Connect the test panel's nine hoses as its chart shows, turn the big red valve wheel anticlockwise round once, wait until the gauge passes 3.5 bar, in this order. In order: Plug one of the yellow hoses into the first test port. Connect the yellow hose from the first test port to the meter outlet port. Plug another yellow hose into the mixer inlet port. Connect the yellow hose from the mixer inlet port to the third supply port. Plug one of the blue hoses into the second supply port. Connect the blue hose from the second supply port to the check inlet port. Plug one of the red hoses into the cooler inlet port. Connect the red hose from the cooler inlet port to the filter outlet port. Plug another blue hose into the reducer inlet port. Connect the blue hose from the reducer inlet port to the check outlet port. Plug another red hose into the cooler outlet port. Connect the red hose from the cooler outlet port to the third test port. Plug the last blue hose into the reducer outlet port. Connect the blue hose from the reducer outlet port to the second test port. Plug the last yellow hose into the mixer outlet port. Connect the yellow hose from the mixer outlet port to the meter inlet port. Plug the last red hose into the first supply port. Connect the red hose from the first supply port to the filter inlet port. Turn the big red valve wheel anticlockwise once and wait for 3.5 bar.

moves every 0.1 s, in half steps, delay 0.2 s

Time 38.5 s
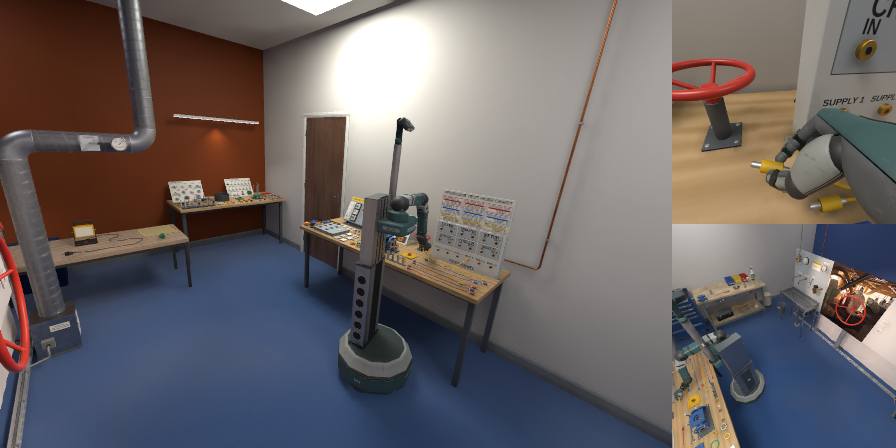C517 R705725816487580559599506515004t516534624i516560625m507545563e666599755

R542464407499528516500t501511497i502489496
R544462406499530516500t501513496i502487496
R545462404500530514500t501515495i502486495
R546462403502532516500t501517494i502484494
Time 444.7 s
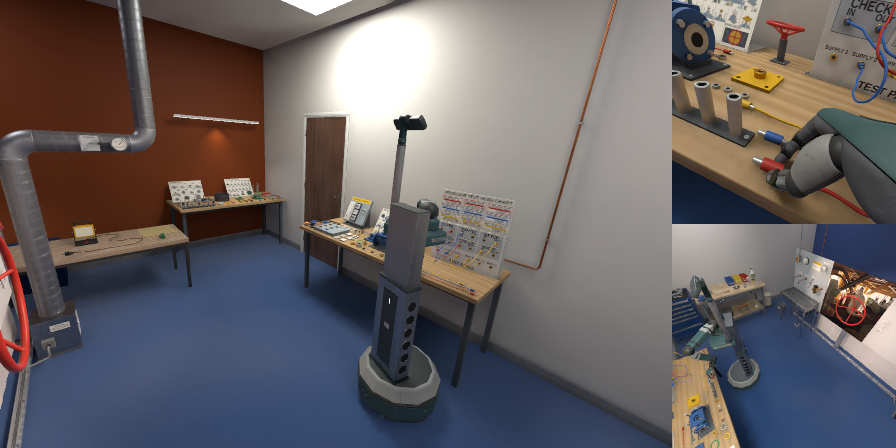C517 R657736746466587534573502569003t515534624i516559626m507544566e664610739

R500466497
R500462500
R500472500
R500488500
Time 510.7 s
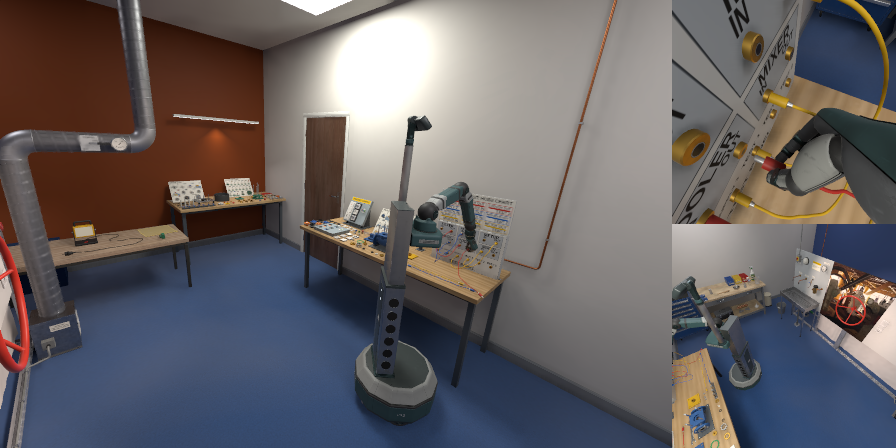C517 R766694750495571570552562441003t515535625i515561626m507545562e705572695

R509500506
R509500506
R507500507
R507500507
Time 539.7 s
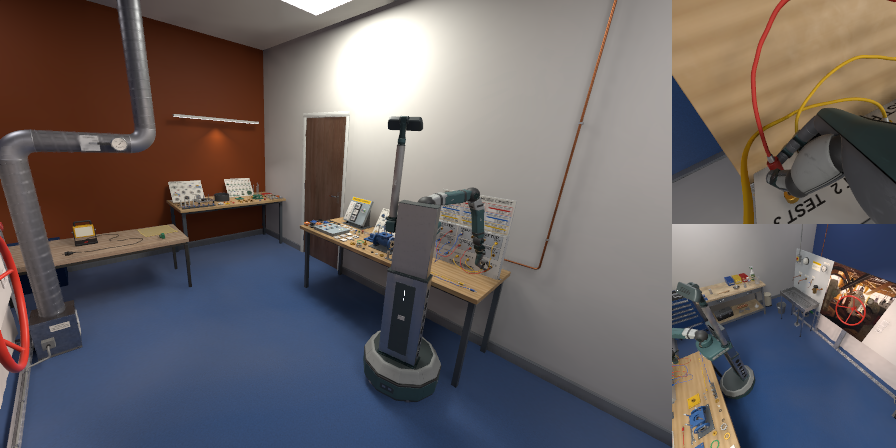C517 R793718720580556478455579542004t515534624i516560626m507545562e735582716

R507498510
R509498508499498501500
R509500508
R509500506500500500500
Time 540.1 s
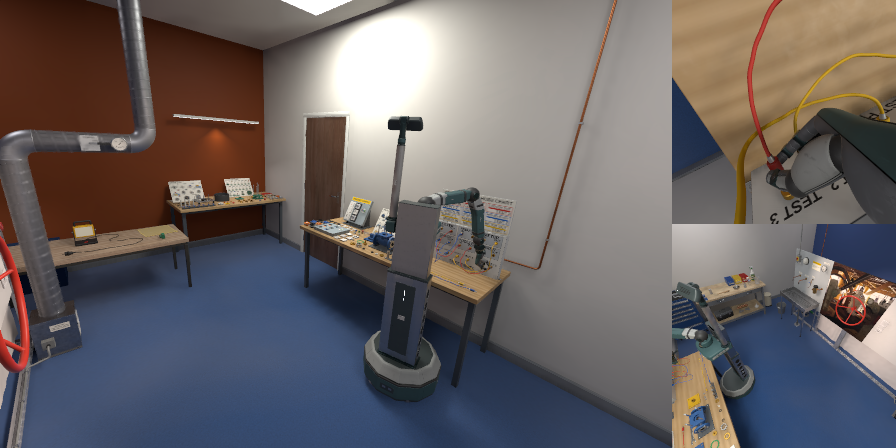C517 R794718722579557478455579542004t515534624i516560626m507545562e735583717

R509500506
R509500506
R507502504
R506502503
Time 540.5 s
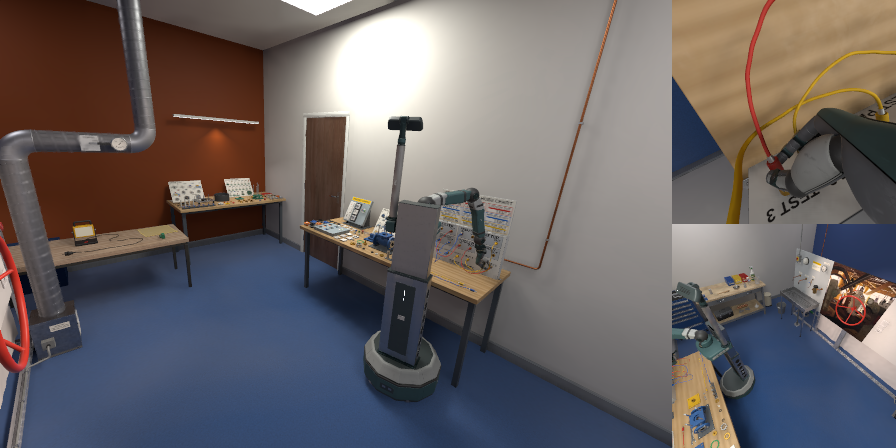C517 R796718723579557479455579542004t515534624i516560626m507545562e735583718

R504500501
Rt501511497i502489497
Rt501513496i502487496
Rt501515495i502485495
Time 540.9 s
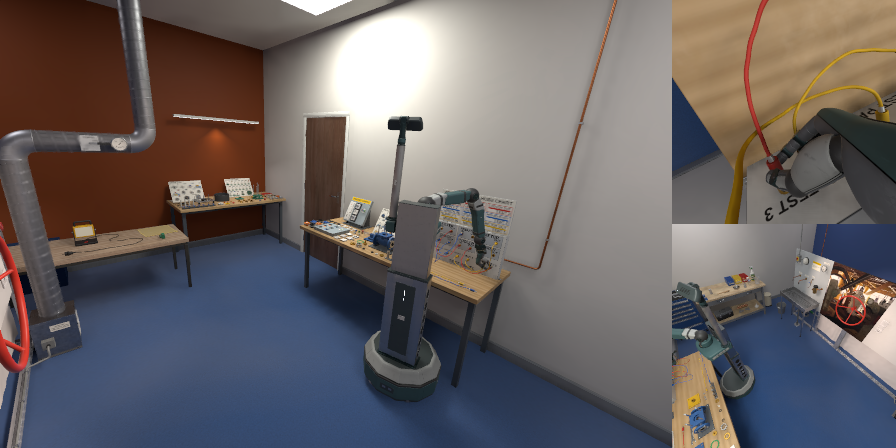C517 R797718724579557479455579542003t516534624i516560626m507545562e735584718

Rt501517494i502483493
Rt501519493i503481492
Rt502525490i504476489
Rt503530487i506471486
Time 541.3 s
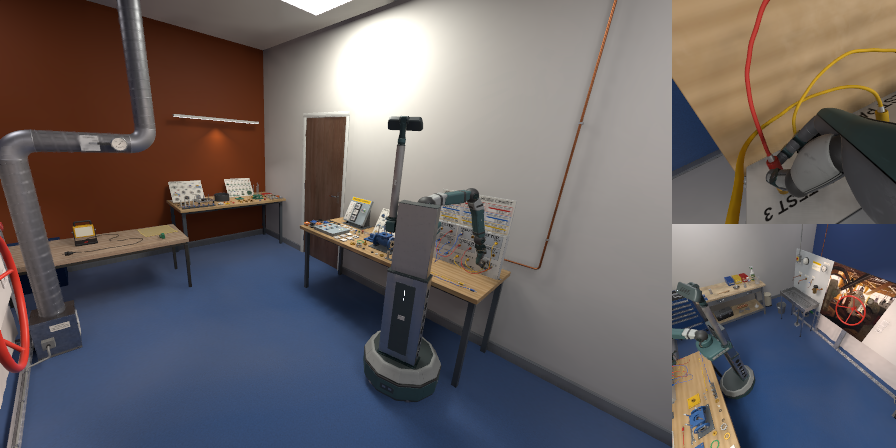C517 R797718724580557479455579542003t516535624i516559625m507545562e735584718

R504498499
R506498500500502503500t503530486
R507498501
R510498501500500500500
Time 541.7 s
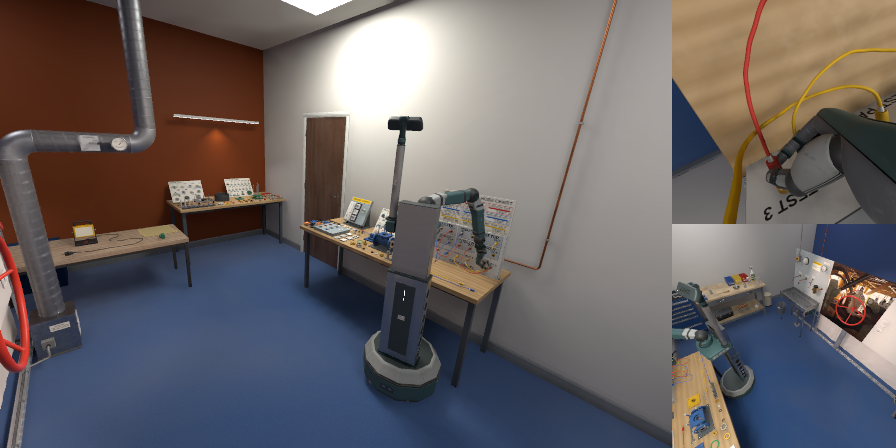C517 R797718724579557479454579542002t516535624i516559625m507545562e735584718

R511496503
R511496503
R513496504
R514496503
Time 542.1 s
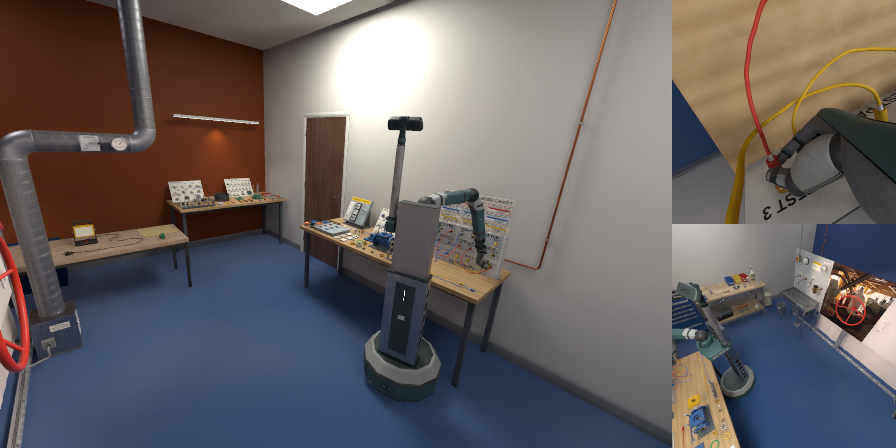C517 R797718725579558479454578542002t517536624i516559625m507545562e735584718

R513496501
R511494500
hold
hold
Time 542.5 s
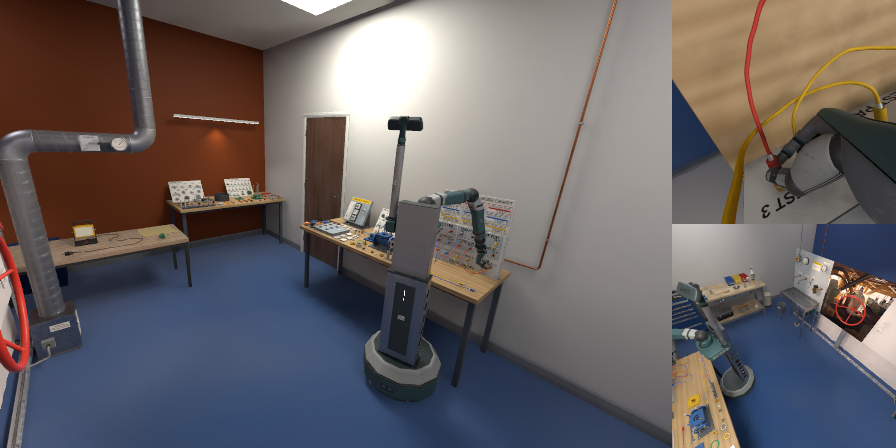C517 R797718725579558479454578542002t517536624i516559625m507545562e735584719

R511496500
hold
hold
R511494500
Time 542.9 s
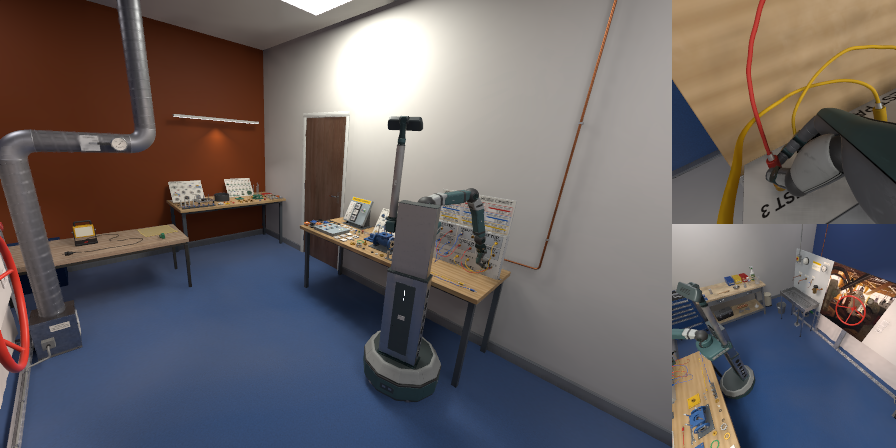C517 R797718725579558479454578542001t517536624i516559625m507545562e735584719

R511492497
R511492500
R513492501
R513494501
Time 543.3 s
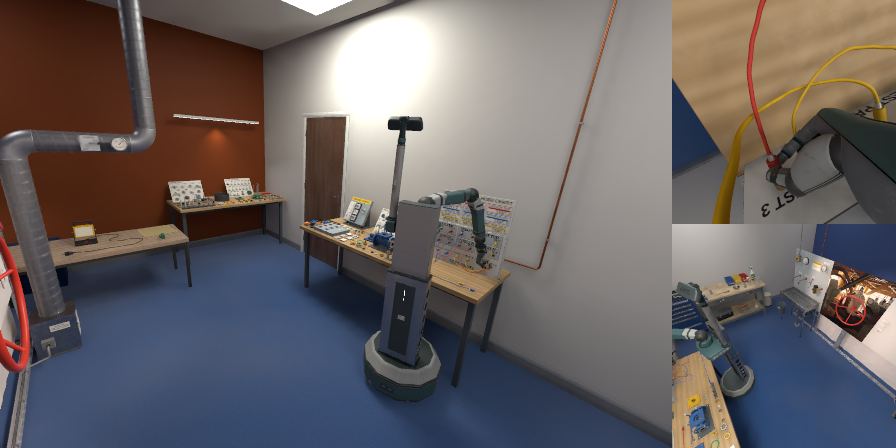C517 R798718725579558479454578542001t516536624i516559625m507545562e735584719

R513496501
R514496500
hold
R516494498
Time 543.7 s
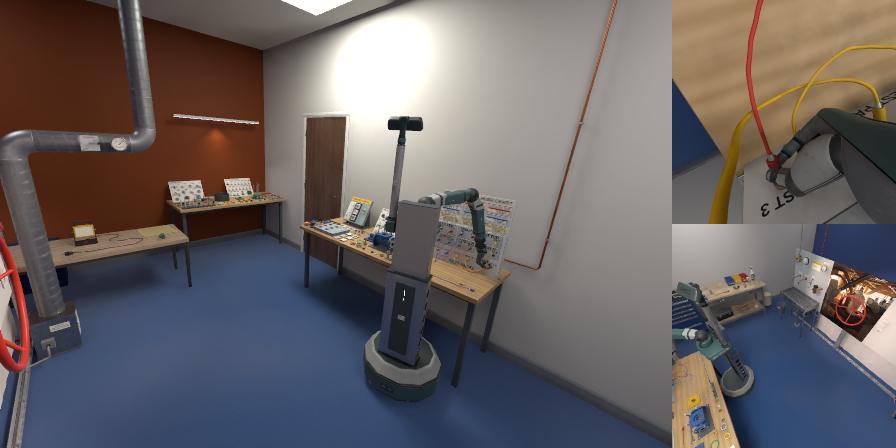C517 R798718725579558479454578542001t517536624i516559625m507545562e735584719

R513492498
hold
R513496501
hold
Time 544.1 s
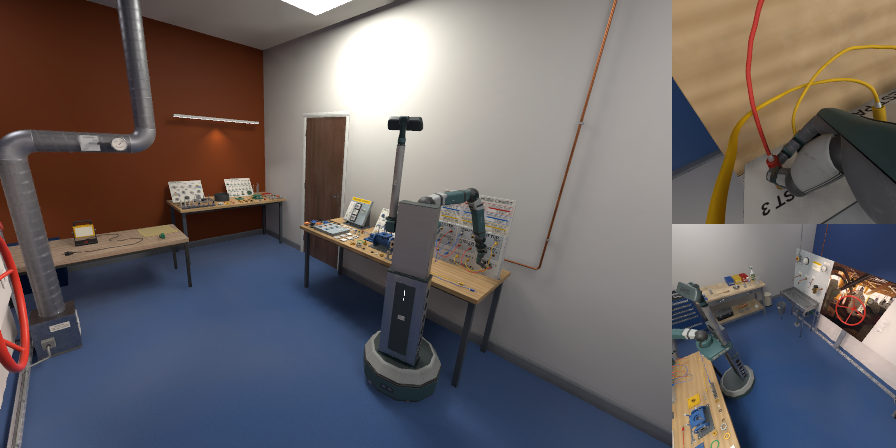C517 R798717725579558479454578542001t516536624i516559625m507545562e735584719

hold
R507496498i506470486
R504498496t501521491i504478490m500499503
R501500496501502499500t500506498i502492497m500497505
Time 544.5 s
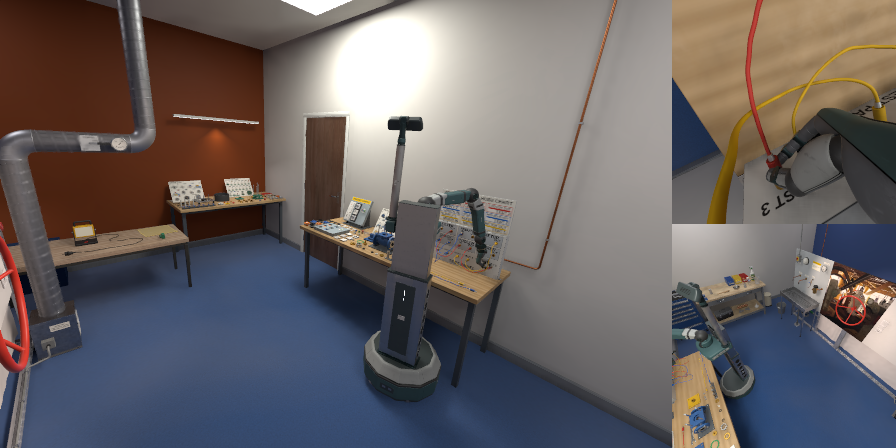C517 R798718725579558479454578542001t516536624i516559625m507545562e735584719

R497500494500502497500t499495500i499503499m500500507
R491504489501502496500t499495500i497505500m500498509
R486506483500502494500t499495500i497505500m499501509
R484506479501500493500m499501508
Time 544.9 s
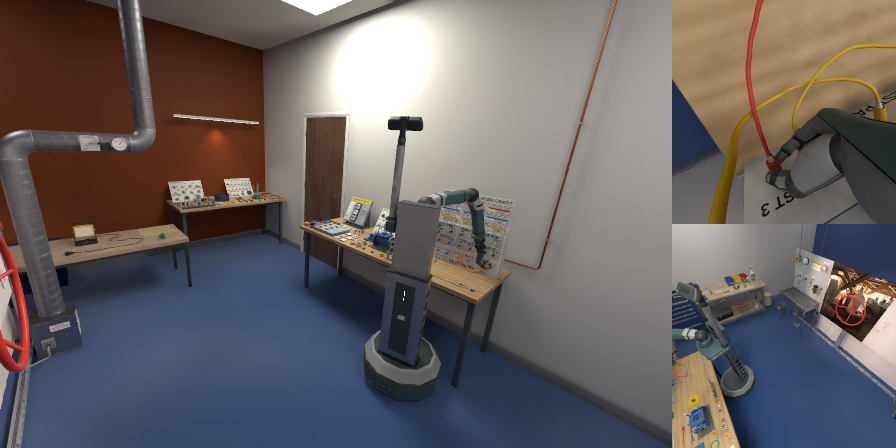C517 R797718725580556479456579542005t515533624i517561625m507544568e735584719

R486506480501500493500t500499500i499500500m499501505
R490504487i500499500m500501503
hold
R500500497500500500500
